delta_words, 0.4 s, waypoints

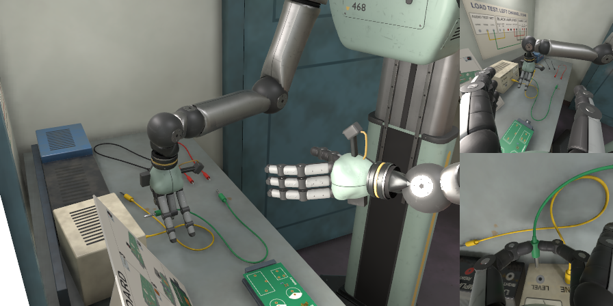R -159 642 939, -8 99 9, 51 11 -85, 6, tips 0 -15 128, 23 103 129, 0 9 131, -23 102 130. L 126 409 752, -77 17 62, 63 0 78, 126, tips 0 76 145, 23 -74 147, 0 -74 147, -23 -74 147. Base. Camera 691, 0 45 89, 100 0 0

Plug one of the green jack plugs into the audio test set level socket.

R left 25 down 11 near 15 tipaway 1 ccw 1 close 6t500516489i500500500m500475481r500500500 L right 0 tipaway 0 B500500500
